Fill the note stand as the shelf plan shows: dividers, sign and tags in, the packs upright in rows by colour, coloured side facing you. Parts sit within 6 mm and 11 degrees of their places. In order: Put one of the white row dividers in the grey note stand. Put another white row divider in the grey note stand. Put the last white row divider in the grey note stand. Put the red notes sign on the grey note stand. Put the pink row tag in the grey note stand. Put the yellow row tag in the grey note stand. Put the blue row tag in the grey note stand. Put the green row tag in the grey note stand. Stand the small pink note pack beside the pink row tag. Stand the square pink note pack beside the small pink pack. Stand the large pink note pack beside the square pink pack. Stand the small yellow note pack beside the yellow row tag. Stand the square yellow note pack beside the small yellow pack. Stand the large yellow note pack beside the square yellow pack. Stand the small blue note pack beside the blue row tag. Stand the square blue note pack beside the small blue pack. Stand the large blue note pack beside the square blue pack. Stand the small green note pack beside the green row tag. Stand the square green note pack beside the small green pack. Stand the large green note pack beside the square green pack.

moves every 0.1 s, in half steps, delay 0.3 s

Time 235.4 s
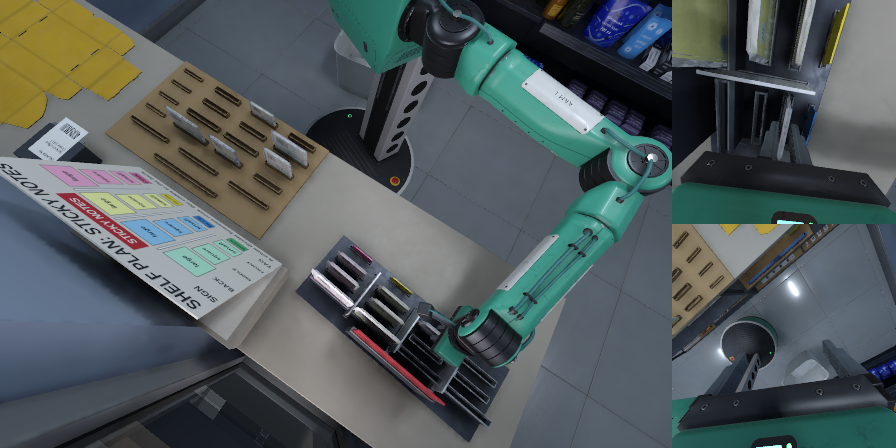C571 R413616496500600499449500586110e445603574 L570686244500600500564500577016e633613311

L448438546500500500508
L433456560
L429478564
L423492568
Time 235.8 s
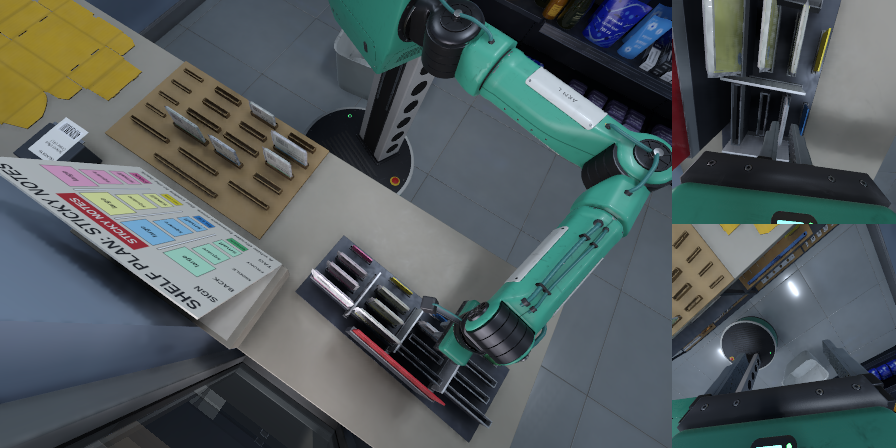C571 R413616496500600499449500586110e445603574 L567674247500600500564500577016e634612312

L421498571
L418500575502498500500
L420500575
L418498573500498502500
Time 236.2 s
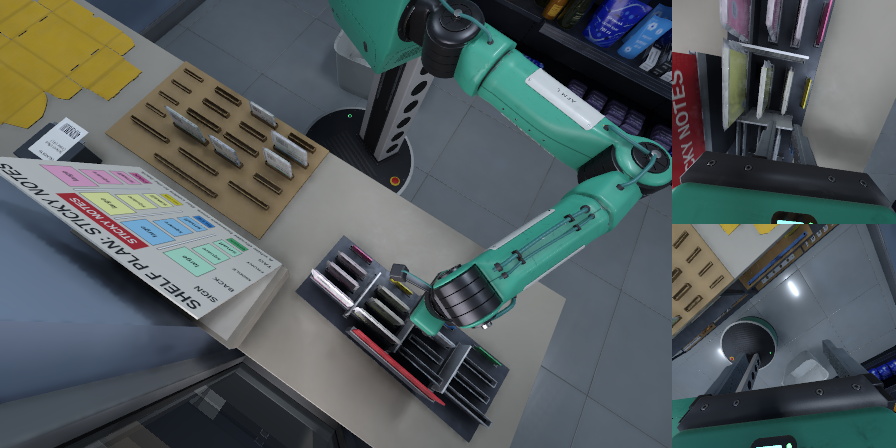C571 R413616496500600499449500586110e445603574 L552668260500600499564500577024e631613310

L418498573500496502500
L418498573
L418498573502496500500
L420500573
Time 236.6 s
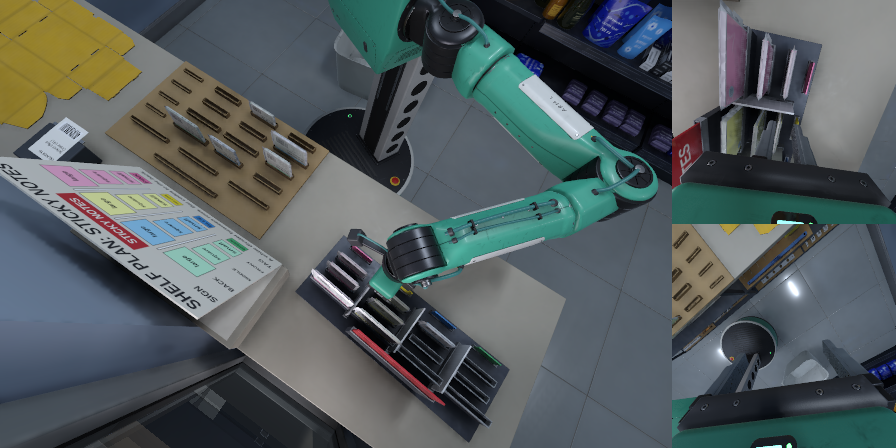C571 R413616496500600499449500586110e445603574 L535669275500600499563500578024e624615304

L420500573500496500500e423520462
L420500573500496500500e415514463
L418498575500496502500e407518469
L418500573502496502500e403518472
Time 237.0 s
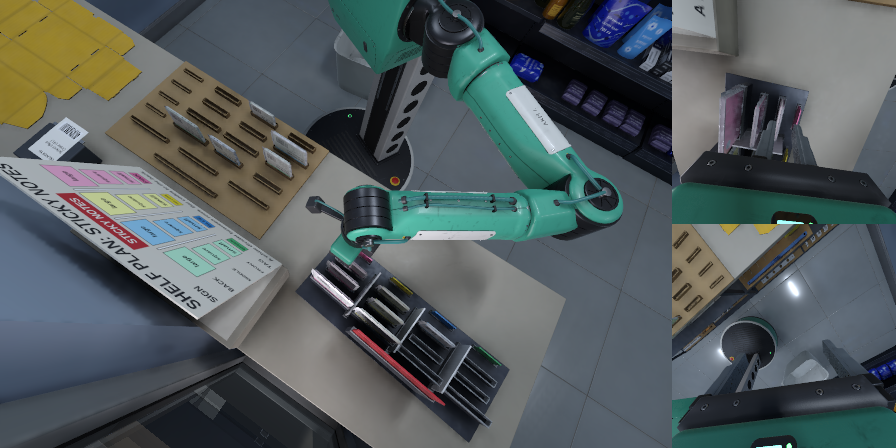C571 R413616496500600499449500586110e445603574 L517668291500600500561500579024e610620296

L418504575502496500500
L419502571
L420502573500498500500
L420502573500498502500
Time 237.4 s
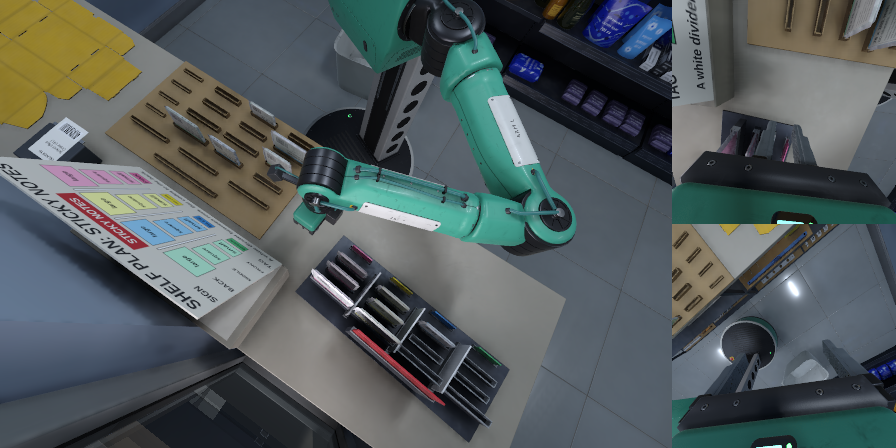C571 R413616496500600499449500586110e445603574 L499669306500600500558500581024e591623290

L418502573500498502500
L420504573
L420504573
L420502573e389504521
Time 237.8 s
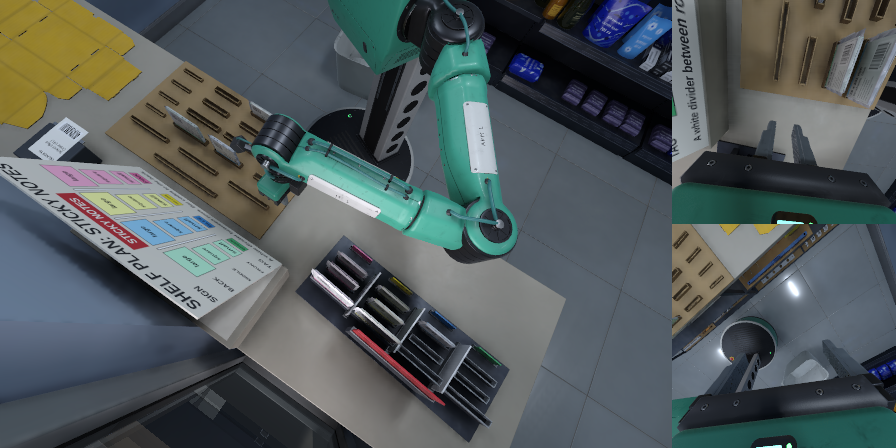C571 R413616497500600499449500586110e445603574 L482670322500600500557500582024e568627287

L419502571
L419502571
L421504571
L427504566
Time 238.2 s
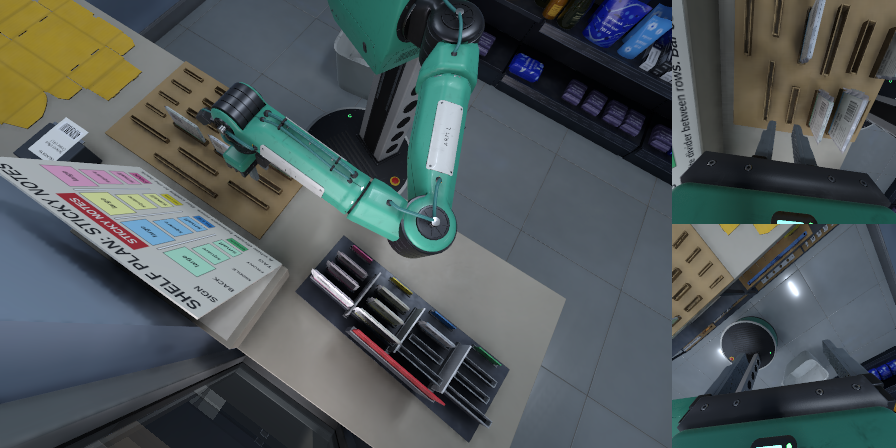C571 R413617497500600499449500586110e445603574 L464670337500600500556500583024e544629290

L438504557
L457508540
L474514524
L489512511
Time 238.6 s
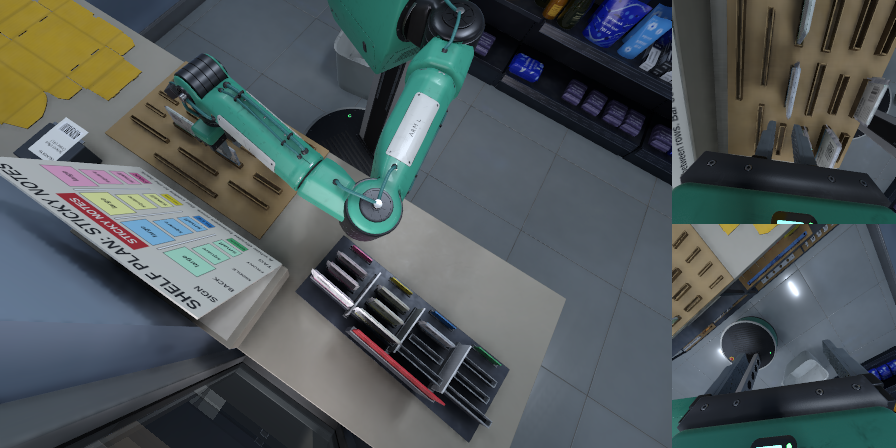C571 R413617497500600499449500586110e445603574 L447671352501600500556500583024e522631298

hold
hold
hold
L502498500500498500500
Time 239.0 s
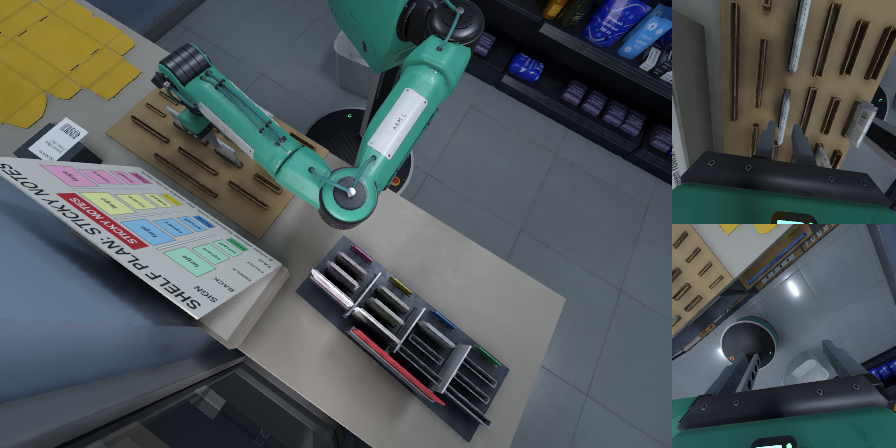C571 R413617497500600499449501586110e445603574 L440674358500600500556500583024e514632303

L502506498
L504522498500502500500
L504534498e504510500
L504532500
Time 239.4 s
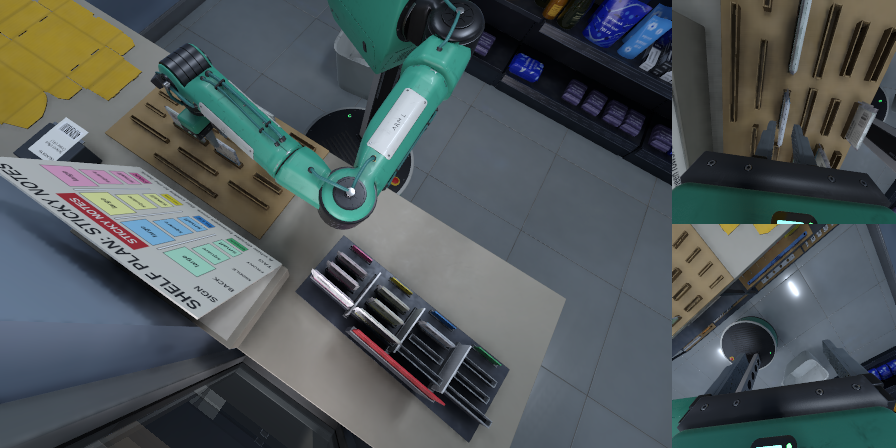C571 R413617497500600499449501586110e445603574 L440674359500600500556500583024e514632303

L504524500
hold
hold
L502498500500500502476
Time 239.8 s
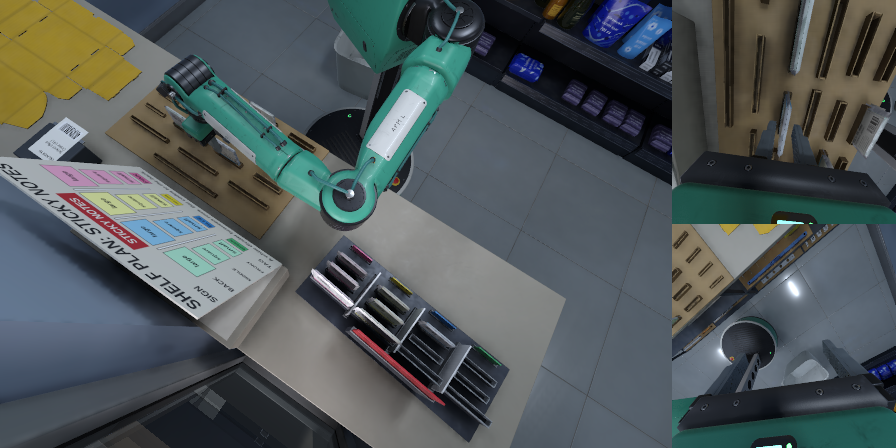C571 R413617497500600499449501586110e445603574 L440681358500600500557500582024e515634303

hold
hold
hold
hold
